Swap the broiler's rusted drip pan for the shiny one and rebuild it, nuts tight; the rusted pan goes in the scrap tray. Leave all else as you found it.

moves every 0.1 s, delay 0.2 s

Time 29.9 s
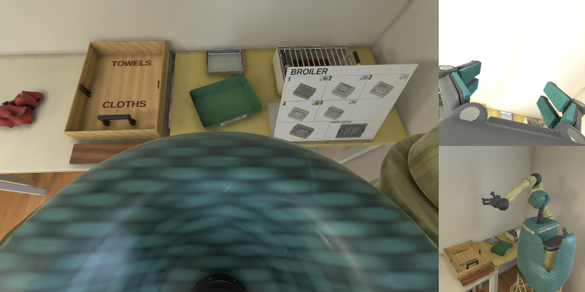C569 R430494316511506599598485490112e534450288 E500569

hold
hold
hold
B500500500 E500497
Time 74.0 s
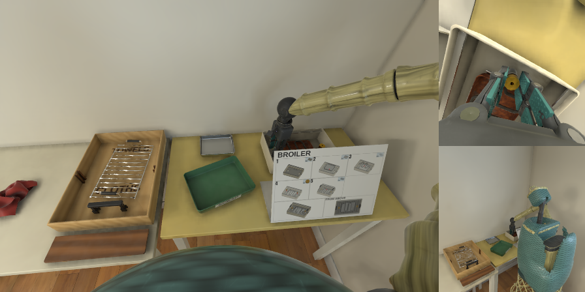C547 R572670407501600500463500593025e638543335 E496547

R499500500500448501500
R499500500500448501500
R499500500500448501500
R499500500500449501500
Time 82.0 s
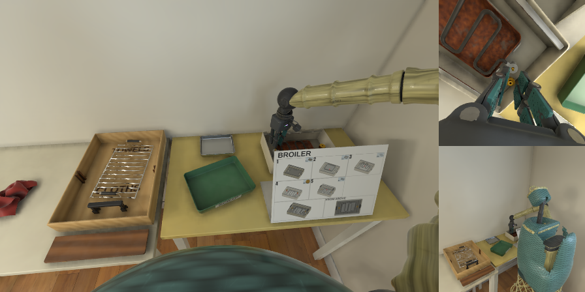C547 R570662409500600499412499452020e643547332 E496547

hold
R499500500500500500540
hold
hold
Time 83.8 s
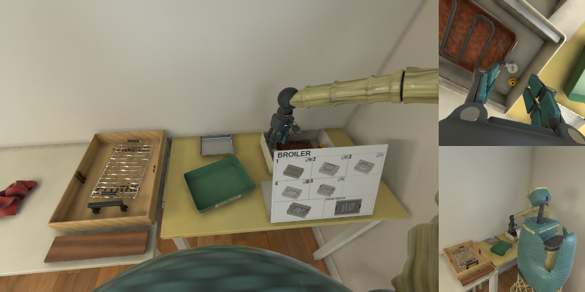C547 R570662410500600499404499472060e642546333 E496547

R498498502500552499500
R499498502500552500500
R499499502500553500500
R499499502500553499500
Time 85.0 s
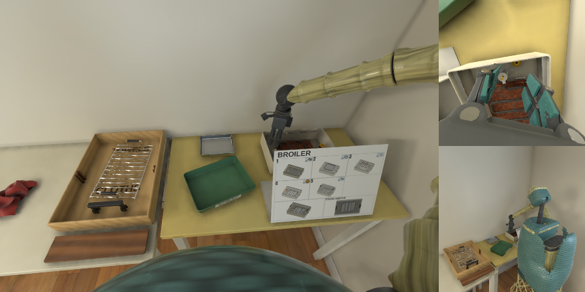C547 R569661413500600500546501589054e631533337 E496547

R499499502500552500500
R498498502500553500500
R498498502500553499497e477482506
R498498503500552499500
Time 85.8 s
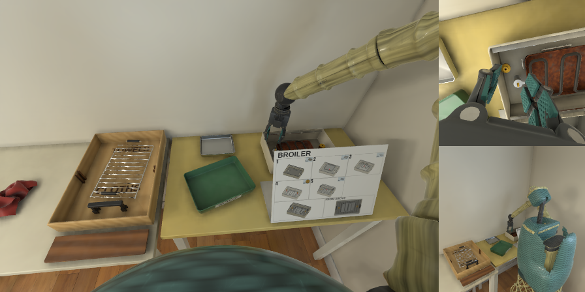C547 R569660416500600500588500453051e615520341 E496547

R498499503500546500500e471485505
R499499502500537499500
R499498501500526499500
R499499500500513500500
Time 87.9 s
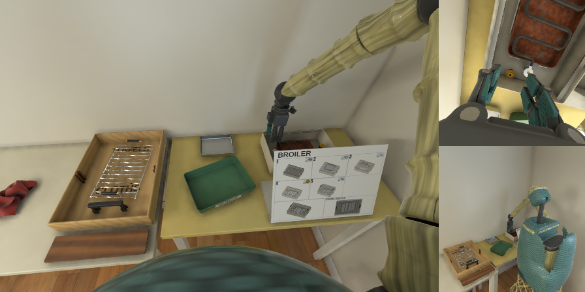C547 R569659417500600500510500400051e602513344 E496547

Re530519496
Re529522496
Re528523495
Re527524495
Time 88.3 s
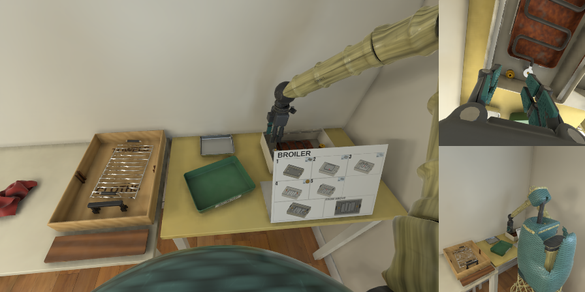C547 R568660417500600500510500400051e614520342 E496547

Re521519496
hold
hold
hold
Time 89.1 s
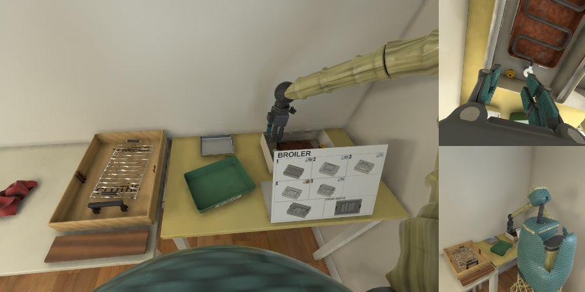C547 R568660417500600500510500401049e626530340 E496547

R499504500500497500500
R499506500501498499500
R499512500501498500500
R499518500500499500500
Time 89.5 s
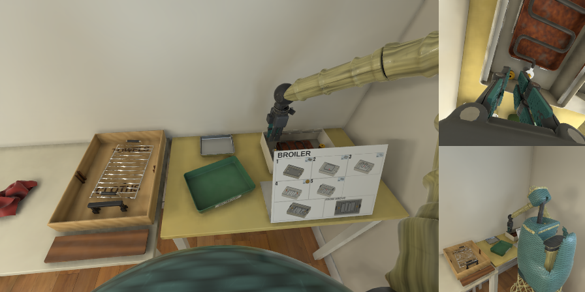C547 R568662417500600500514500401020e625531340 E496547

R500522500
R500523500
R500521500
R500517499
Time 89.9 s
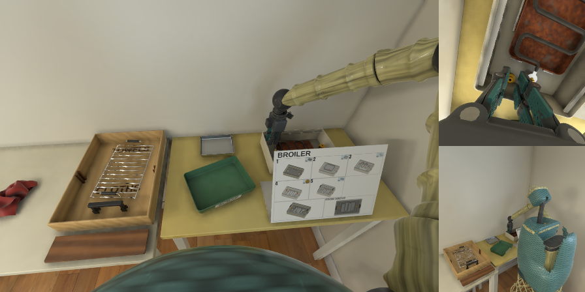C547 R568669417500600500516500401020e624535343 E496547

R499509499
hold
hold
R500500499
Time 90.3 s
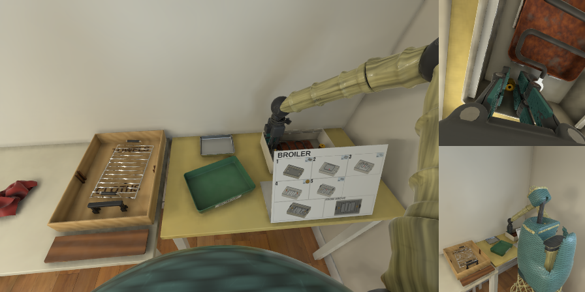C547 R568676417500600500516500401020e622539345 E496547

hold
R500502500
R500504500
R499505499
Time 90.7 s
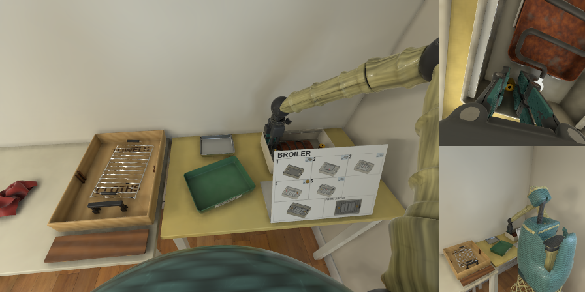C547 R568676417500600500516500401020e622539345 E496547

R499505499
R500505500
R500504500
R500500500
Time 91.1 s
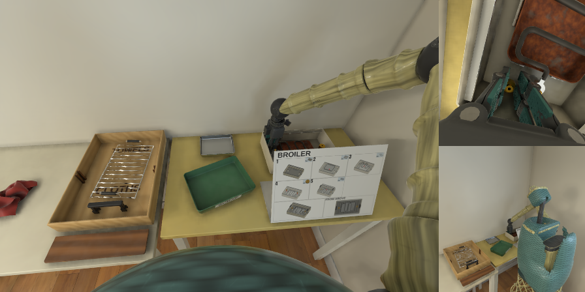C547 R568679417500600500516500401020e622540346 E496547

hold
hold
hold
hold
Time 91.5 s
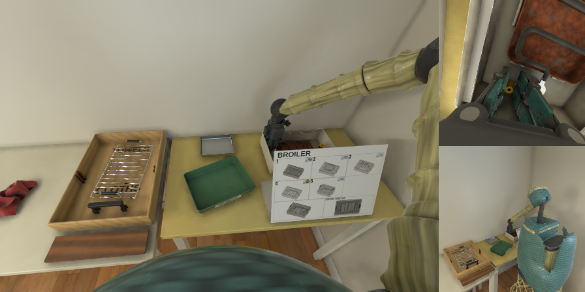C547 R568679417500600500516500401019e622540346 E496547

hold
R500500500500500500489
hold
hold
hold
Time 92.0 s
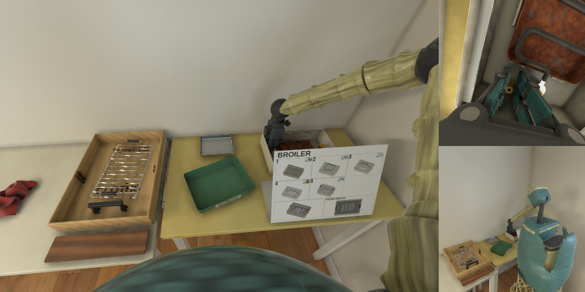C547 R568679417500600500516500401015e622540346 E496547

hold
R499499500500500500494
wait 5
R499499500
hold
hold
R499484500
R499468500
R499455499
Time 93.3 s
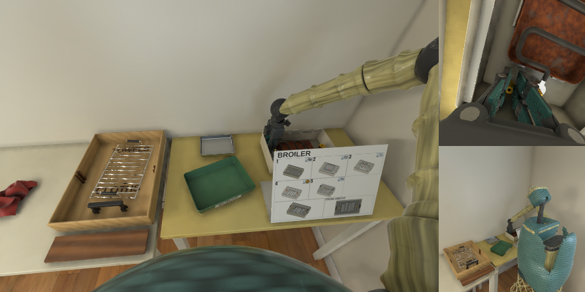C547 R568678417500600500516500401014e622540346 E496547

R496450497500499500500
R486455492503494501500
R473467485507488503500
R463484478511483504500
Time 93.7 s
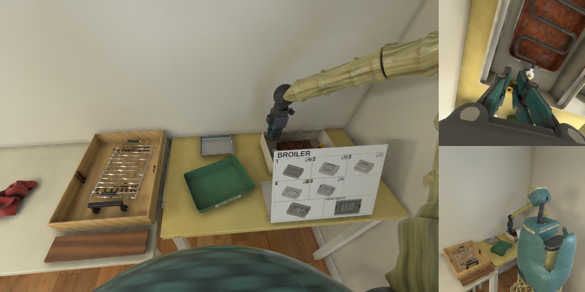C547 R567659417500600502517502401014e625531340 E496547

R457497474514480504500
R455503472516479503500
R454504472516479502500
R456503472515481501500
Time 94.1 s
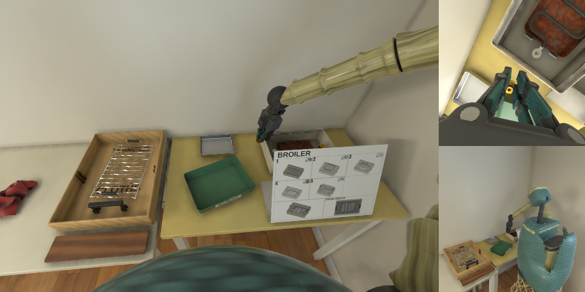C547 R551654407493598518541520411014e625522336 E496547

R461503473514482501500e496504505
R461503474515482500500e518532506
R459504474517482499500e520542510
R457504474518482498500
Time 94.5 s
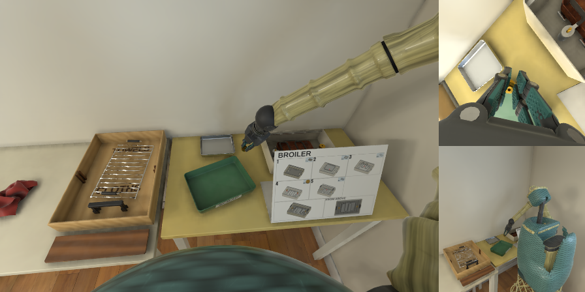C547 R534655395484592537564538433014e620517337 E496547

R453503472519481497500
R451503471520482495500
R452504470521483495500e479540526
R454504471521484494500e483556526
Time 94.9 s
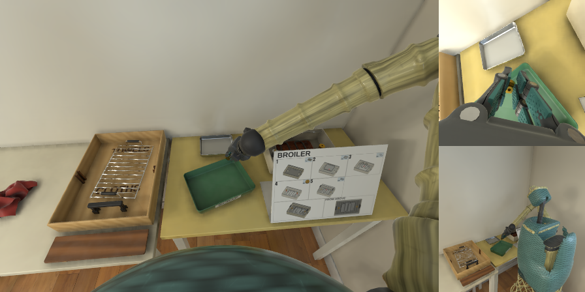C547 R514657383476580554580548465014e621532343 E496547

R456504472521485493500e474555527
R455504471522485492500e453540529
R453504471523486491500e433528529
R453504471523488490500e433533526
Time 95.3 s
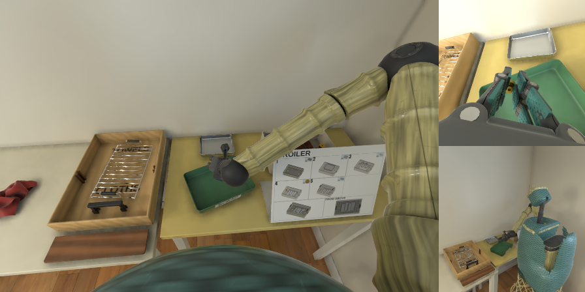C547 R494658371468564570589545499014e610551355 E496547

R455504471522489489500e440550519
R457505472522491489500e442555515
R456504472523492489500
R457510473522493489500e451567503
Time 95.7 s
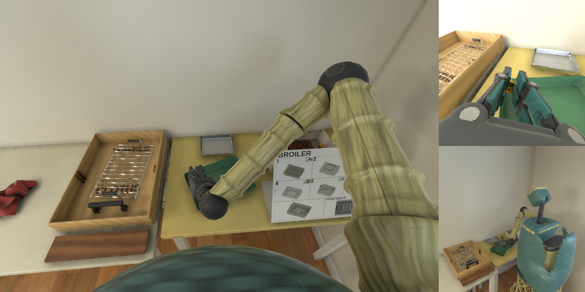C547 R475659358462544581592527528014e585565365 E496547

R461523476519495489500e459571498
R476535483515497492500e460554496
R489539491508498496500e470534495
R497536497
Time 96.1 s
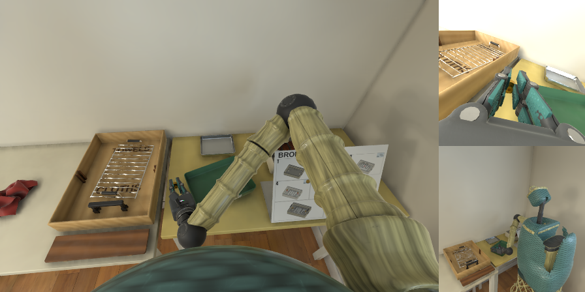C547 R458665348460525588591504541014e562590368 E496547

R500526499
R501516500
hold
hold
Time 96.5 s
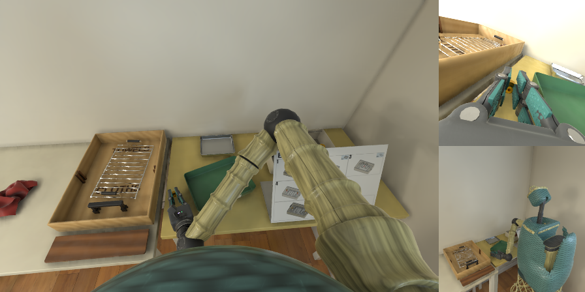C547 R456679346459522589591500542014e554602366 E496547

hold
hold
hold
hold
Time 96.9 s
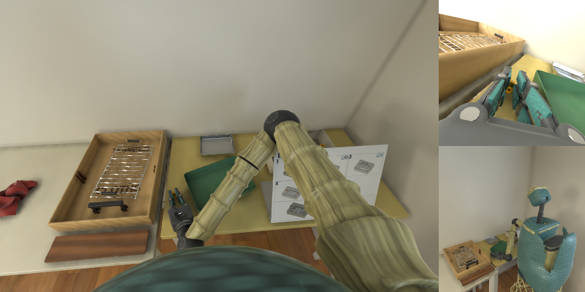C547 R456680346459523588591500542014e554603366 E496547

R500500500
R501501500
hold
R500500500
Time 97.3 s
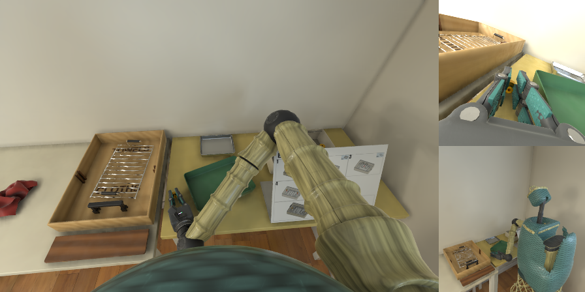C547 R456680346459523589591500542014e554603366 E496547

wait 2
R500500500
R500502500
R500503500
R500503500
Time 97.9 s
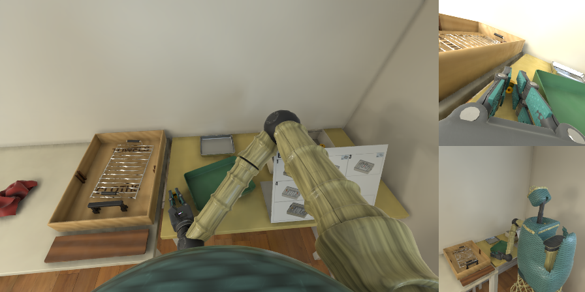C547 R456680346459523589591500542014e554603366 E496547

R500503500
R500504500
R500500500
hold
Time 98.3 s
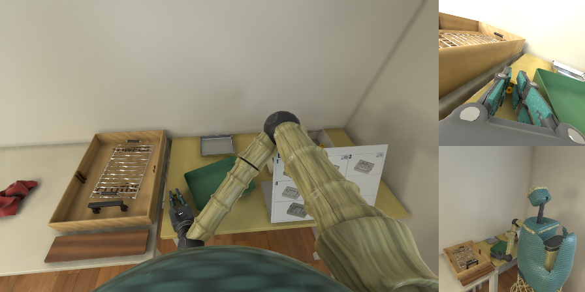C547 R456681347459522589591500542014e554604365 E496547

hold
hold
hold
hold
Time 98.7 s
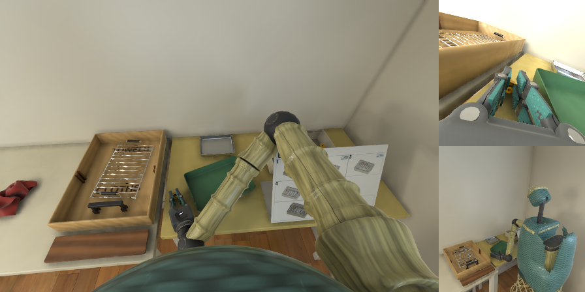C547 R456681347459523588591500542014e554604365 E496547

R500500500500500500510
R500500500500500500507
hold
hold
hold
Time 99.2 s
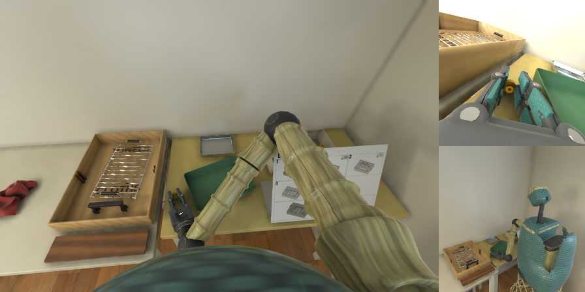C547 R456681347459523588591500542024e554604365 E496547

hold
R499496499500500500519
R500485499499500499500
R500477499495500498500
R499483503486500494500
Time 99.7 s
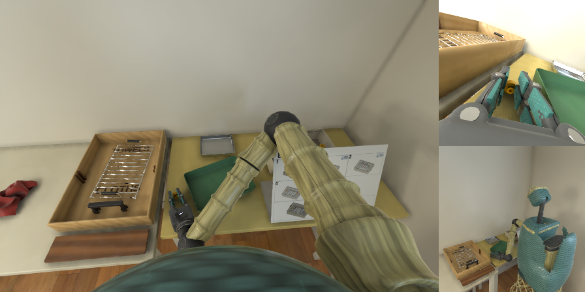C547 R456681346459523588591500542021e554604365 E496547

R497495506478500490500e521471505
R496500507474500488500
R496500506472500487500
R497500506472500487500
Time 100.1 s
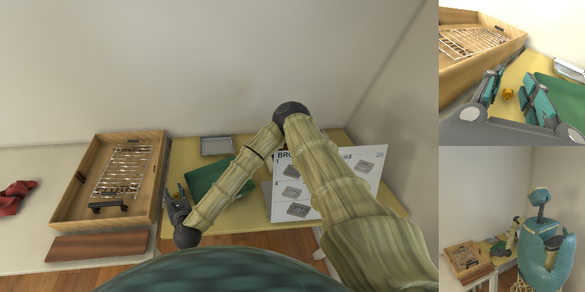C547 R456675348462542583591500542040e560594367 E496547

R497500507472500488503
R497500507472500488500
R497500506472500488500
R496499506472500488500
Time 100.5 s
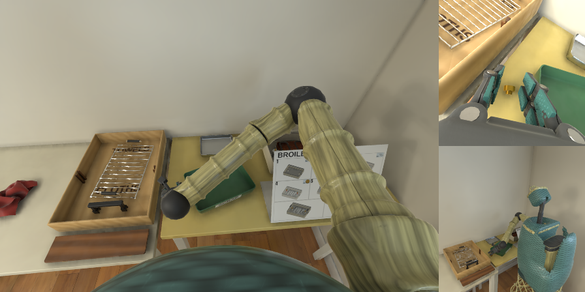C547 R454675351474577558591499541040e567582368 E496547

R496499507473500488500
R497499507474500489500
R497500506476500490500
R498500504481500492500
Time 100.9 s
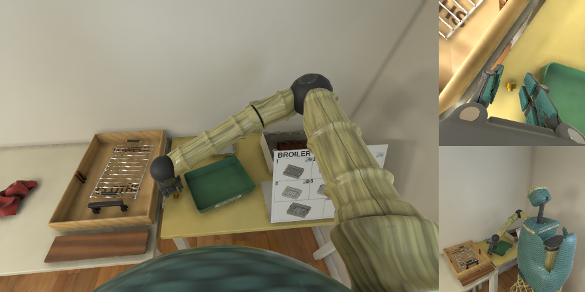C547 R453675353490597523591499542043e567574368 E496547

R498500502487499494500
hold
R500500500498500499500
hold
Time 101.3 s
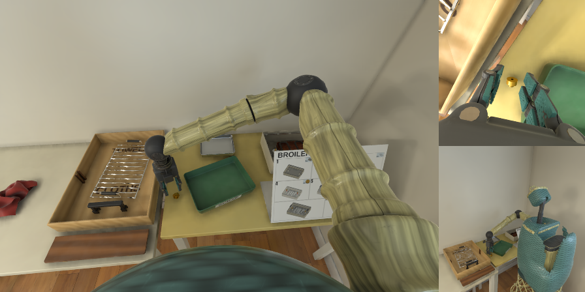C547 R452675355502600495591500542043e564576368 E496547

hold
R500500501
hold
hold
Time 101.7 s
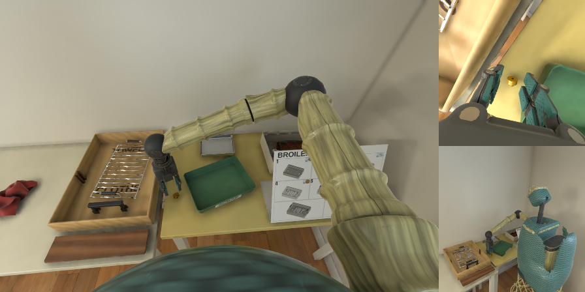C547 R452675355503600493591500542043e563576368 E496547

hold
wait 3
Re476445498
Re455407492
R498497501e460425489
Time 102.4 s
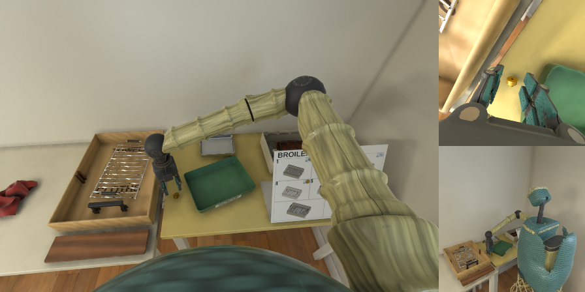C547 R452675355503600493591500542043e563577368 E496547

Re472456489
Re477463490
Re477469490
Re485480493
